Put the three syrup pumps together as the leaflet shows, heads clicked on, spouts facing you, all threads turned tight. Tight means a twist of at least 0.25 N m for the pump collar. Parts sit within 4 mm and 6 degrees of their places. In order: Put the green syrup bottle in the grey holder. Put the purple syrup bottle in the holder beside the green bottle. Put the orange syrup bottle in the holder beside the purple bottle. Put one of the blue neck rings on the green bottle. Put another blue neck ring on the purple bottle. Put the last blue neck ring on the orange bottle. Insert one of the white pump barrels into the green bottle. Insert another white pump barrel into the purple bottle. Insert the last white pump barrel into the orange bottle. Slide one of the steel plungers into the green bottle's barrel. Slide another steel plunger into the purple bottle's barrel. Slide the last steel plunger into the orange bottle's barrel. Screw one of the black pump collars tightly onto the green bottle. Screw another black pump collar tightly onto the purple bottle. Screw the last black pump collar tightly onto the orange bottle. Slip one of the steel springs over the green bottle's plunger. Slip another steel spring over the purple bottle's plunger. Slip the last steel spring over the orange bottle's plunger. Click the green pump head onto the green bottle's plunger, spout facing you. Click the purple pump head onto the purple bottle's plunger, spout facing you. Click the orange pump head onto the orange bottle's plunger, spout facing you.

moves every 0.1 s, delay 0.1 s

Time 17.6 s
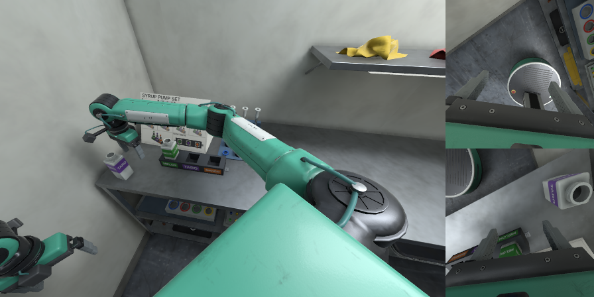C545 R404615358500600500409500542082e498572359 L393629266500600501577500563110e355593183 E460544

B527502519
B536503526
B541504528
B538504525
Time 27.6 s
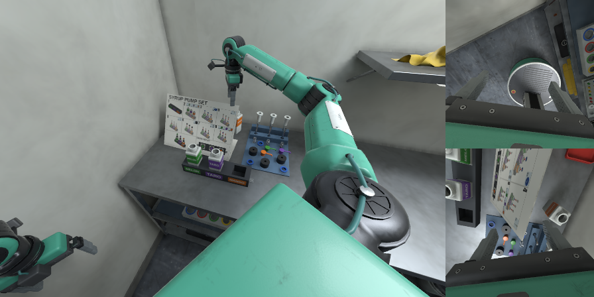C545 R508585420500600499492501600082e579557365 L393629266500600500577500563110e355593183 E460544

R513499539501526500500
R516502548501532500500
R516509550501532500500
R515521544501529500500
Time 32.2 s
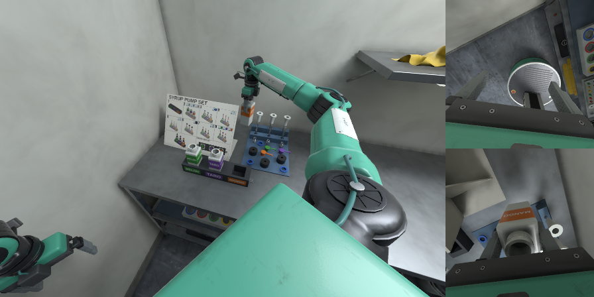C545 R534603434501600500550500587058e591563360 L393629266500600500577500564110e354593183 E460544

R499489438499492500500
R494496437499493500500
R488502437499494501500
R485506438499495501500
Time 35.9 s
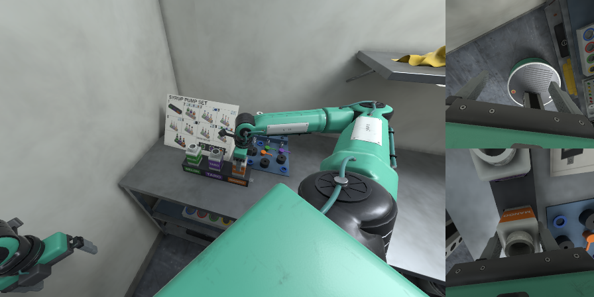C545 R518632359500600500528500596058e610563347 L393629267500600500577500564110e354593183 E460544

hold
hold
hold
R500494499
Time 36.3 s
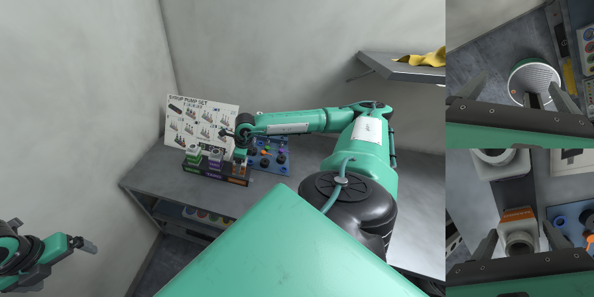C545 R518632359500600500528500596082e610563347 L393629267500600500577500564110e355593183 E460544

R500483499
R501473498
R501468498
R501467500
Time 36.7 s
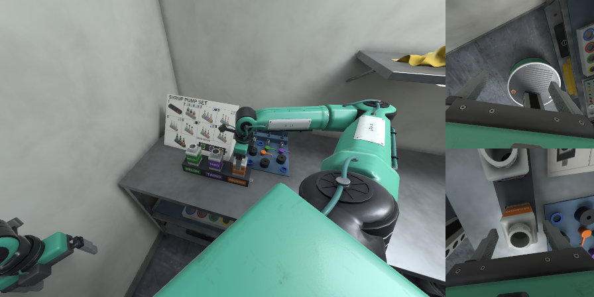C545 R518624359500600500528500596082e611562347 L393629267500600500577500564110e355593183 E460544

R503470503
R510479512500500500488
R519489524
R525502531500499500481
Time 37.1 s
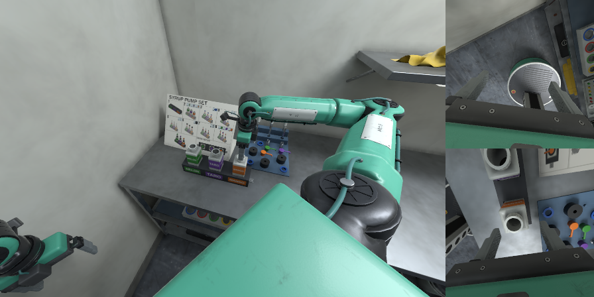C545 R521613363500600500528500596070e612560345 L393629267500600500577500564110e355593183 E460544

R528514534
R525529531
R520544526
R514554518
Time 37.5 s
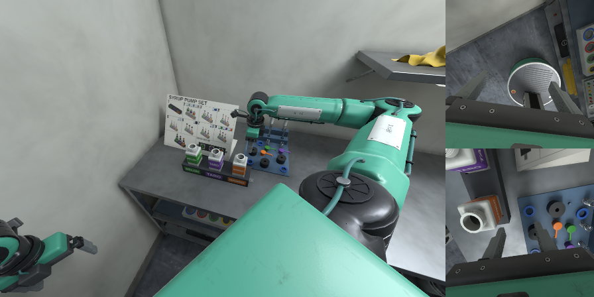C545 R531622377500600500527500596052e617558340 L393629267500600501577500564110e354593183 E460544

R509557510
R505551504
R502537501
R500521499
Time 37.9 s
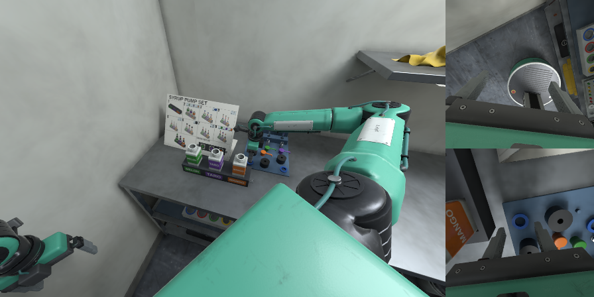C545 R535645381500600500527500596052e616561341 L393629267500600500577500564110e354593183 E460544

R500508498500499500500
hold
hold
hold
hold
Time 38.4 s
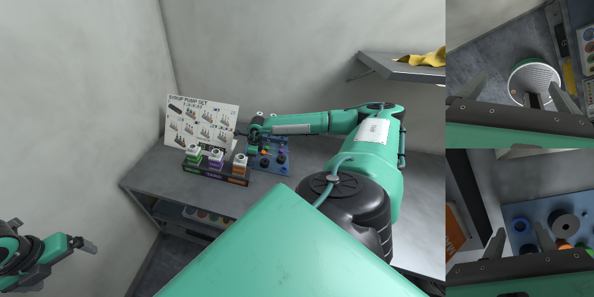C545 R535649381500600500526500596052e615562343 L393629267500600500577500563110e354593183 E460544

R501507499
R502514499
R502513499
R500507499
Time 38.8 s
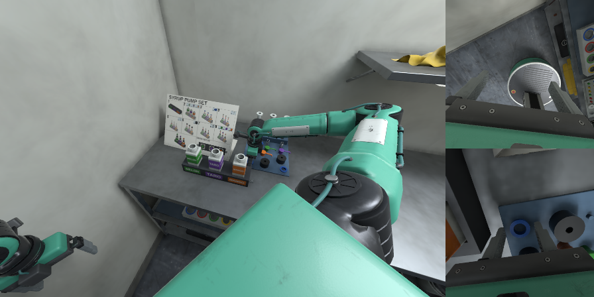C545 R536653381500600499526501596052e614563343 L393629267500600500577500564110e354593183 E460544

R500503499
hold
hold
R500498498501500500478
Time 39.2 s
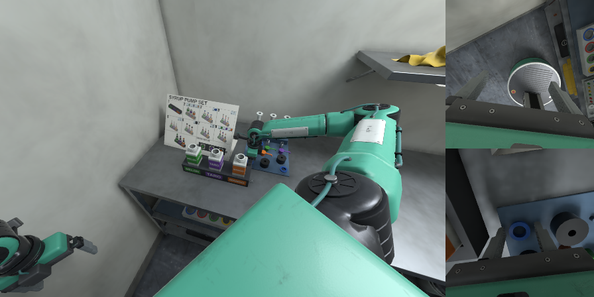C545 R535654381500600500526500596052e614563343 L393629267500600500577500564110e354593183 E460544

hold
R500499499
hold
hold
hold
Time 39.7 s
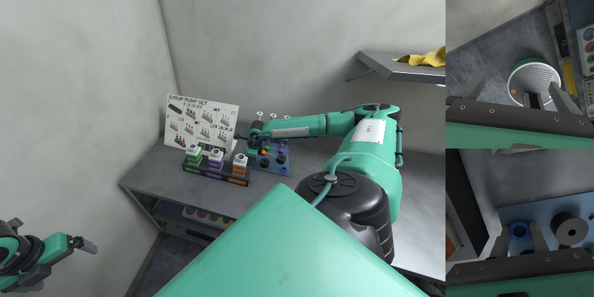C545 R535654381500600500526500596036e614563343 L393629267500600500577500564110e354593183 E460544

R500488499
R498475499
R492459499
R485450499
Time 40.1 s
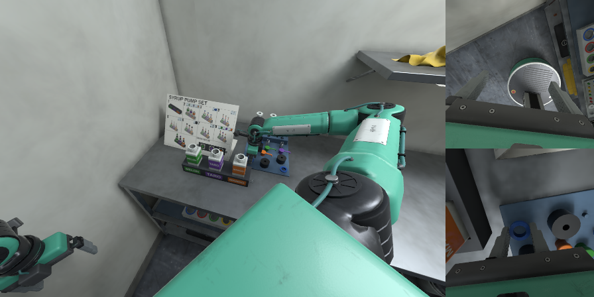C545 R535647381500600500526500596036e615562342 L393629267500600500577500564110e354593183 E460544

R473449501
R462454502499499500500e476507522
R453461502e465509529
R447467503500498500500e458510532
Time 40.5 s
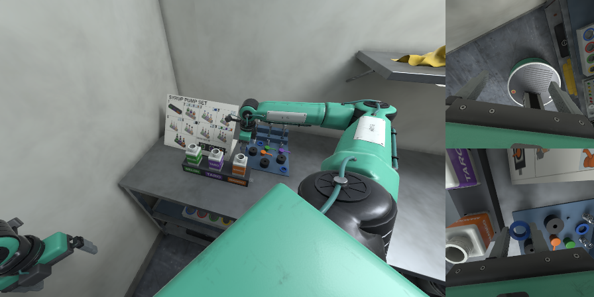C545 R522627382500600500526500597036e611563346 L393629267500600500577500564110e354593183 E460544

R445472502500498500500
R444473500500498500500
R443475497501497500500
R442478494501497500500
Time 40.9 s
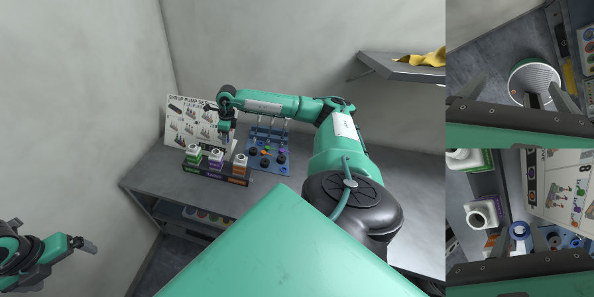C545 R499615383500600499523501597036e592566359 L393629267500600500577500563110e355593183 E460544

R441484490500497500500
R442491487500496501500
R447499485e450503512
R455504485500497501500
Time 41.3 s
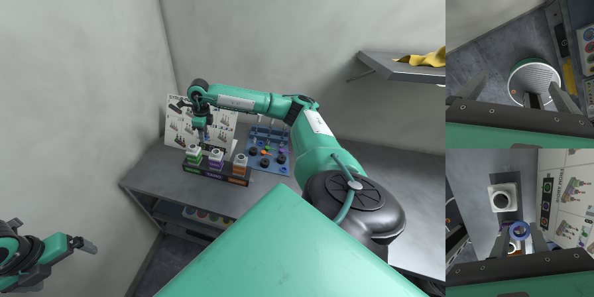C545 R474610378500600500518500598036e569569368 L393629266500600500577500564110e355593183 E460544

R471509489
R486512494
R497509498
hold
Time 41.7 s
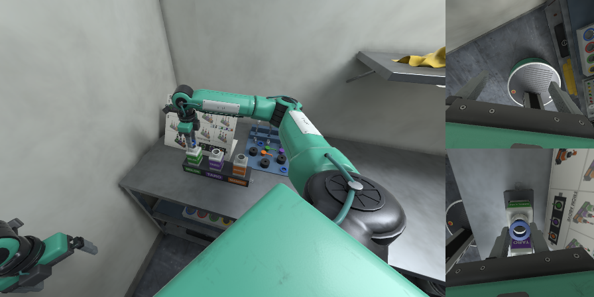C545 R463614375500600500516500599036e557571370 L393630266500600500577500563110e355593183 E460544

hold
hold
R501503499
R502507498
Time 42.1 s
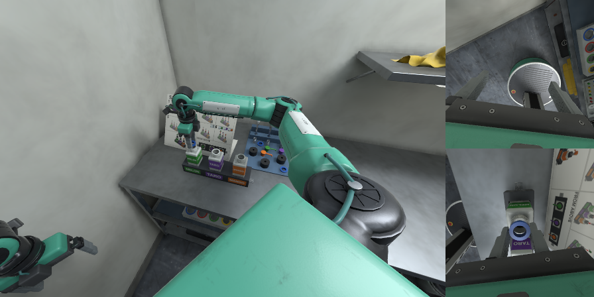C545 R463615375499600500516501599036e556571370 L393629266500600500577500564110e355593183 E460544

R503508498
R502507499501500500500
hold
hold
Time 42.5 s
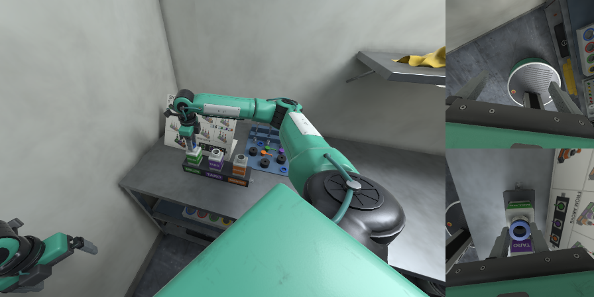C545 R463618375499600500516500599036e557572370 L393629267500600501577500564110e355593183 E460544

R501504500
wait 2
R501503500
R501502501
R501503501
R501503500
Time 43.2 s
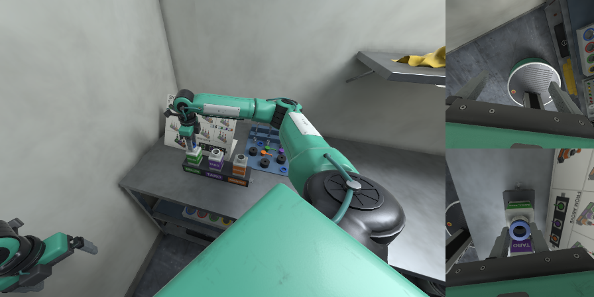C545 R463618375499600500516500599036e557572370 L393630267500600500577500564110e355593183 E460544

hold
hold
R501499499
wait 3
R501499499500500500516
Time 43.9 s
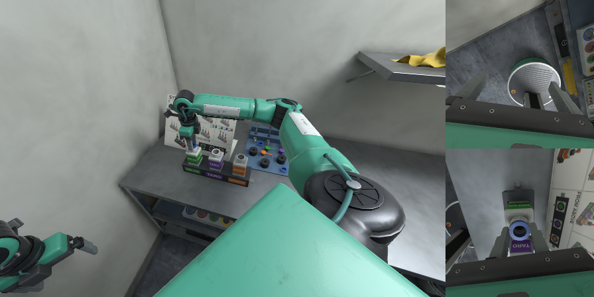C545 R463618375499600500516500599036e557572370 L393629266500600500577500563110e355593183 E460544

hold
hold
hold
R501496500
R502489500
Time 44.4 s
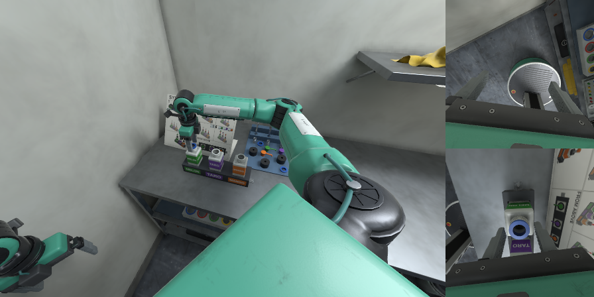C545 R463618375500600500516500599052e557572370 L393629266500600500577500564110e355593183 E460544

R510483499
R527481499
R544483499
R558488499
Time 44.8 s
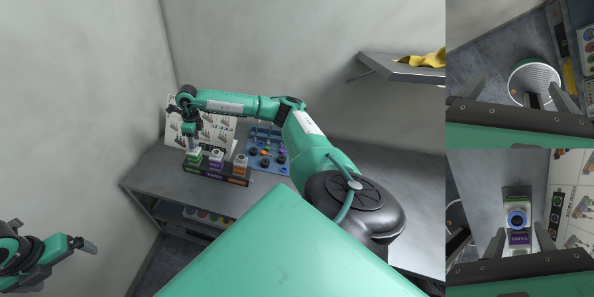C545 R469612375500600500516500599052e562570369 L393630266500600500577500564110e355593183 E460544

R565494499
R566497499
R566500498500501500500
R565503498500503500500
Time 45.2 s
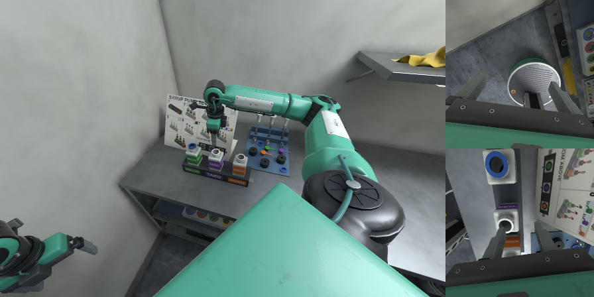C545 R494609375499600500516500599052e587566362 L393629266500600501577500564110e355593183 E460544

R565506497500505500500
R564510495499507499500
R563515494499509499500
R561521494500511500500
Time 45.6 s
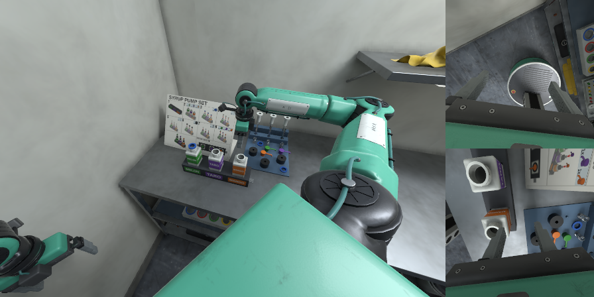C545 R521612374499600500522500597052e611560346 L393629267500600500577500564110e354593183 E460544

R559527494500513500500
R555533493500515499500e529483461
R553536494500516499500e520484467
R550539494500517500500e515484472
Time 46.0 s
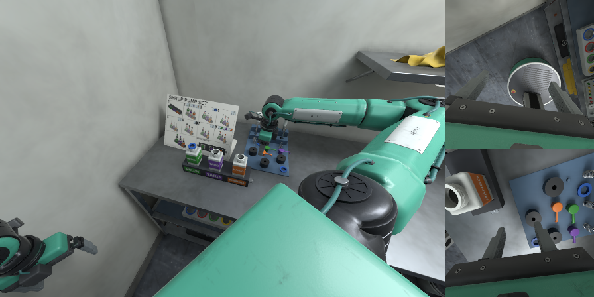C545 R546624372500600500540500592052e627551327 L393629267500600501577500564110e354593184 E460544

R549540494500518500500e511485477
R548540494500518500500e508489482
R543536494500515499500
R532528495500511499500
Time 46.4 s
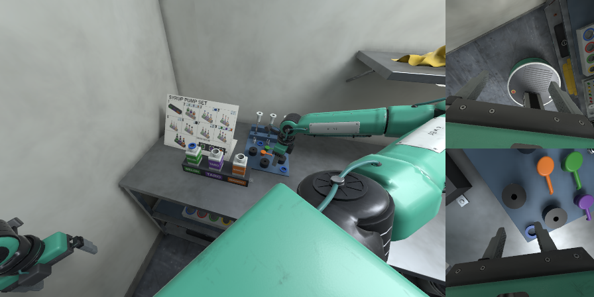C545 R567641370500600500562500578052e633545316 L393629267500600500577500564110e354593184 E460544

R520517497501507500500
R509506498501504500500
hold
hold
